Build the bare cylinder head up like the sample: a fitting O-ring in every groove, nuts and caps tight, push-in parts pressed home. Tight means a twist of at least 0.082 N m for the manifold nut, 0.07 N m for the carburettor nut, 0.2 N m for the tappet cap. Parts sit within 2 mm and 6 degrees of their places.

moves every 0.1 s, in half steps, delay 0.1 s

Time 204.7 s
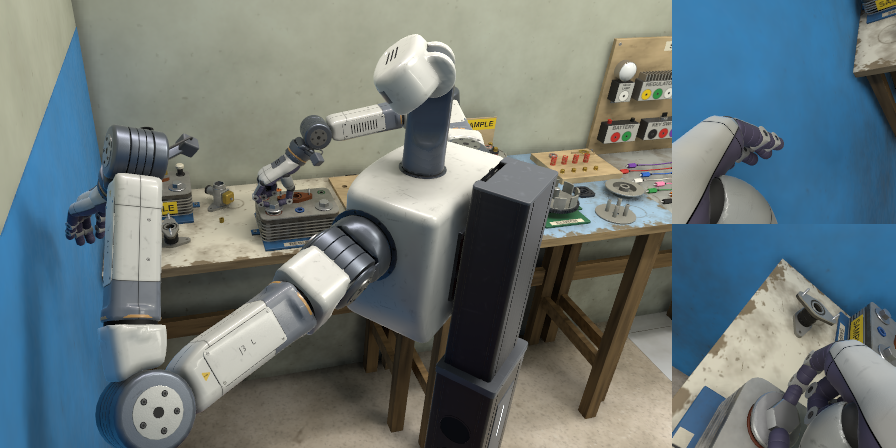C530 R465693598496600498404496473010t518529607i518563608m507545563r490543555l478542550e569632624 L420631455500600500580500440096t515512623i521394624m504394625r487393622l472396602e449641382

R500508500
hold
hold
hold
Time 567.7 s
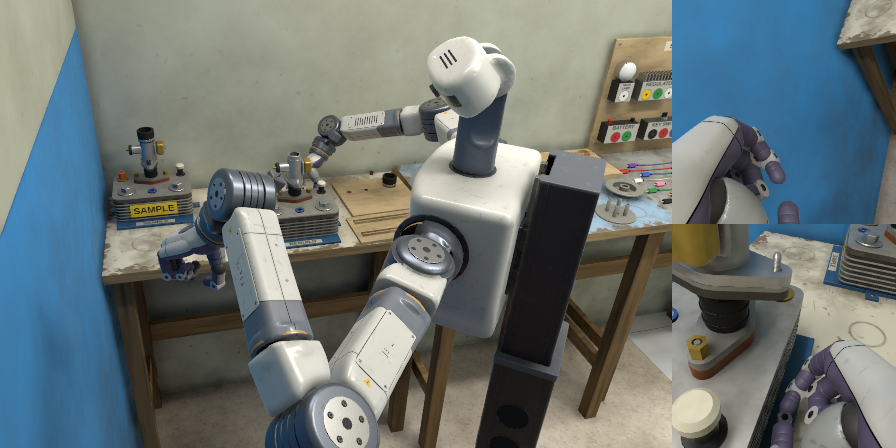C530 R483707632512587451403500477001t517535606i518557608m506545563r490543556l478541551e570642631 L452642447500600500587500451007t518469607i518437608m506457574r490460566l479461560e501631366

R497448504499498496500
R497434504499498494500
R495414505499498492500e498462500
R494400501501498492500e491456503
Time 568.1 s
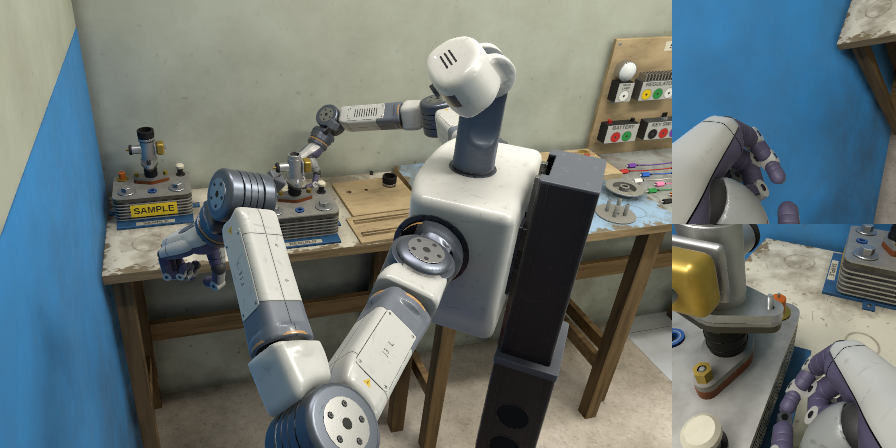C530 R483698632515586451403503475001t517535606i518557608m506545563r490543556l478541551e570639631 L452642447500600500587500451007t518469607i518437608m506457574r490460566l479461560e501631366

R489394494500498490500e488458498
R485402483500496490500t502506498e478460496
R476426465499496492500
R469456454499498492500
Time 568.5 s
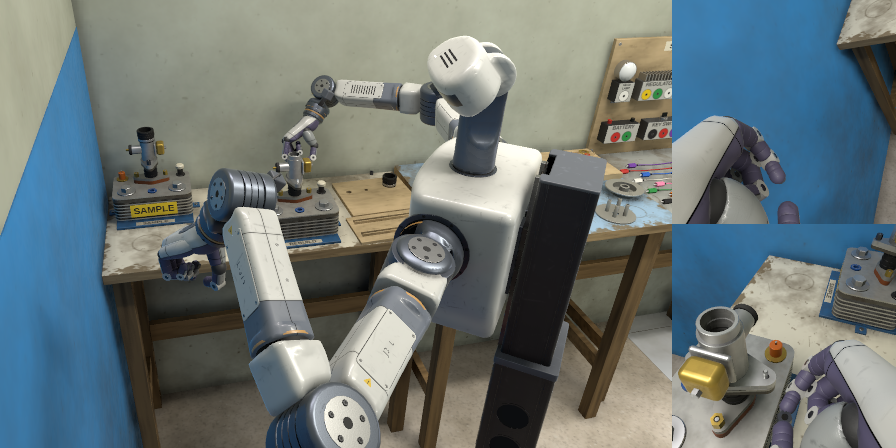C530 R481677631521585452404509474001t517535606i518557608m506545563r490543556l478541551e568631631 L452642447500600500587500451007t518469607i518437608m506457574r490460566l479461560e502631366

R473484457
R481504470499498496500
R493514485
R497514495
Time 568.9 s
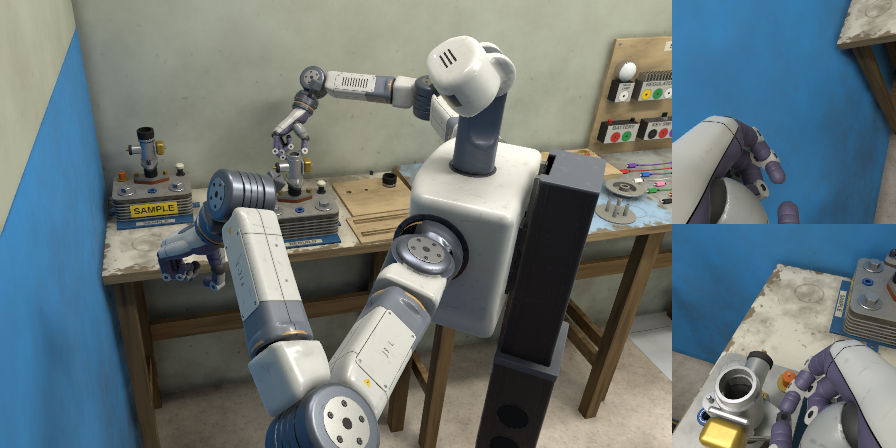C530 R476672623525584452405513473001t518535606i518557608m506545563r490543556l478541551e564628630 L452642447500600500587500451007t518469607i518437608m506457574r490460566l479461560e502631366

R500508500
hold
hold
hold
R500500500501502506500
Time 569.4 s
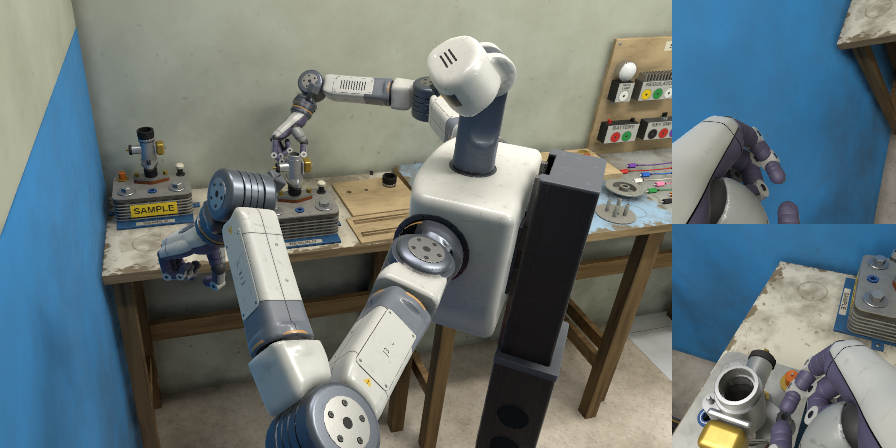C530 R476674622526584452405513472001t518535606i518557608m506545563r490543556l478541551e563629630 L452642447500600500587500451007t518469607i518437608m506457574r490460566l479461560e502631366

R500502500502502511500
R500502500502502513500
R500502502500502512500
R500504500500502514500
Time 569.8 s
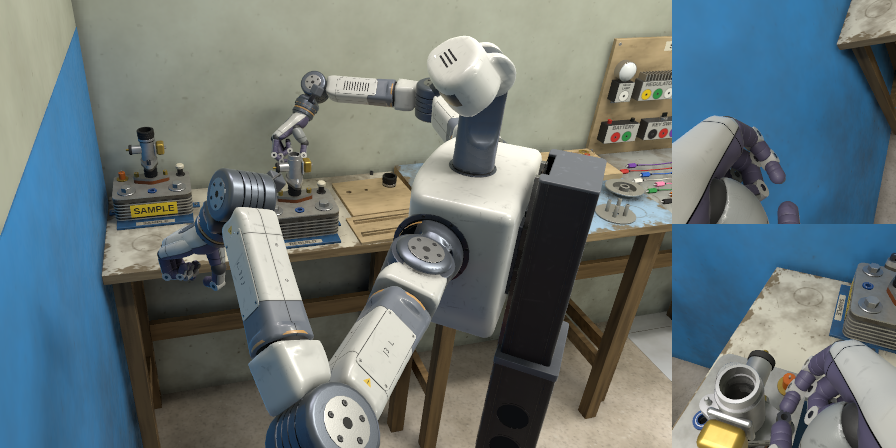C530 R475674622520585452404508473001t518535606i518557608m506545563r490543556l478541551e566629631 L452642447500600500587500451007t518469607i518437608m506457574r490460566l479461560e502631366

R500504500500502514500
R500506500
R500508500
R500512500
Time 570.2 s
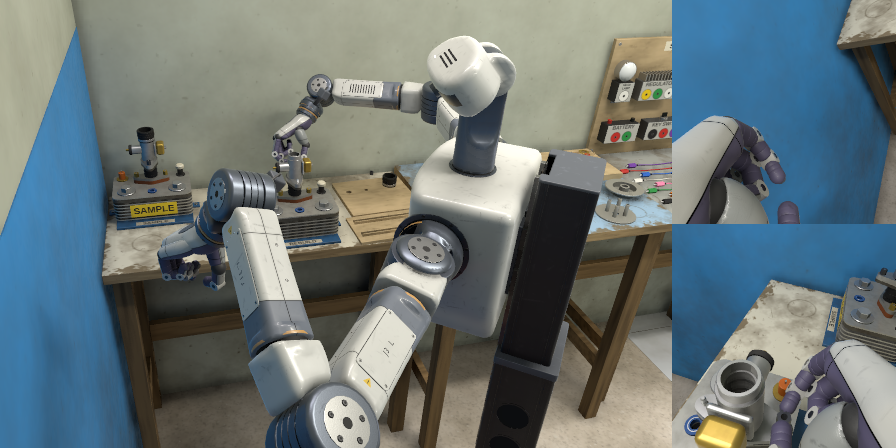C530 R475675623513587452403500475001t518535606i518557608m506545563r490543556l478541551e570631631 L452642447500600500587500451007t518469607i518437608m506457574r490460566l479461560e502631366

R500512500
R500510500
R500510500
hold
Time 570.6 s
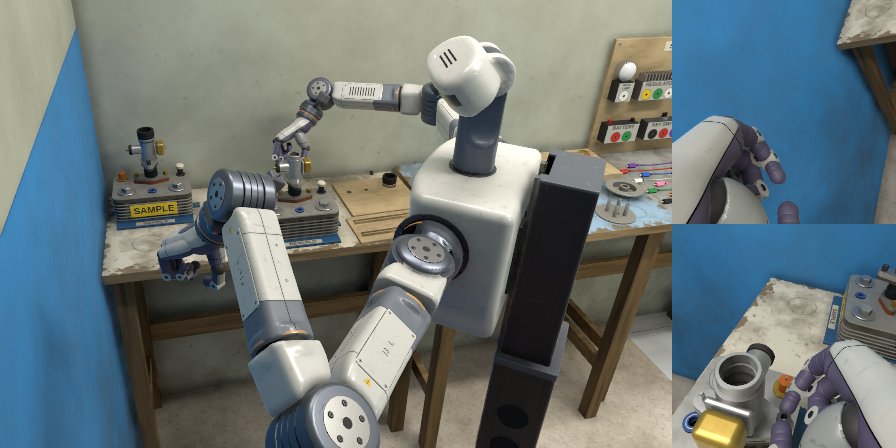C530 R475677622513587452403500475001t518535606i518557608m506545563r490543556l478541551e570632632 L452642447500600500587500451007t518469607i518437608m506457574r490460566l479461560e502631366

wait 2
Rt500503499i501496498
Rt500501500i500499500
Rt500498500i500502500
Rt500496501i499505500
Rt500495501
Rt500497500i499504500
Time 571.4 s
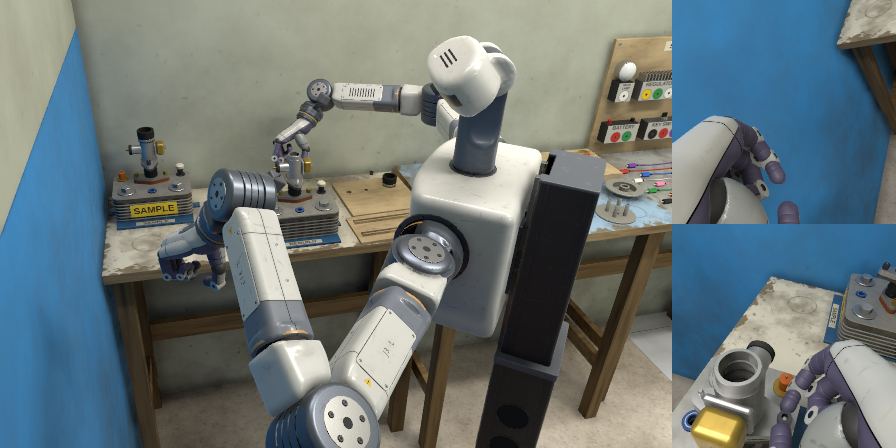C530 R475678622513587452403500474004t518532606i518559608m506545563r490543556l478541551e569632632 L452642447500600500587500451007t518469607i518437608m506457574r490460566l479461560e502631366

Rt500500499m500499505r500500503l501498503
Rm500499506r500499504l500498505
R500500500504500501500i500501500m500500506r500498507
R500498500508500503500m500500506r500499504
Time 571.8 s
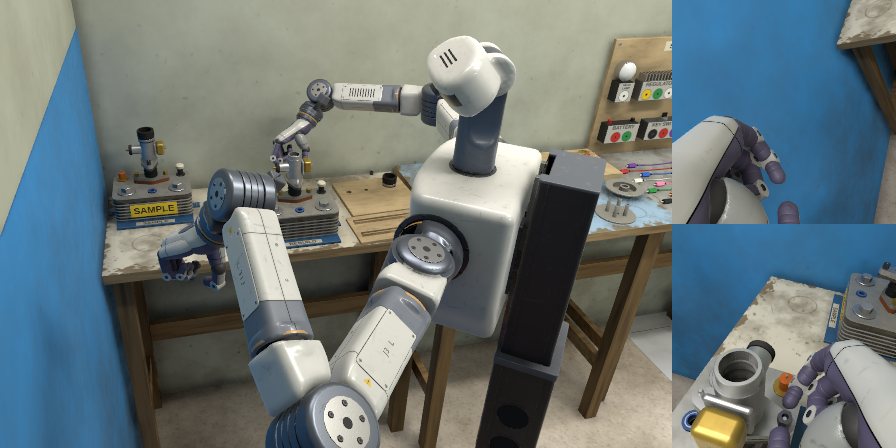C530 R475678622513587452403500475008t518530606i518563608m506544568r490542559l479539554e570632632 L452642447500600500587500451007t518469607i518437608m506457574r490460566l479461560e502631366

R500498500513500504500m500499505r500500503l500501503
R502496500519500505500r500500502
R502498498519498505500m500500502r500500502l500500502
R500498498515498505500l500500501e512486500
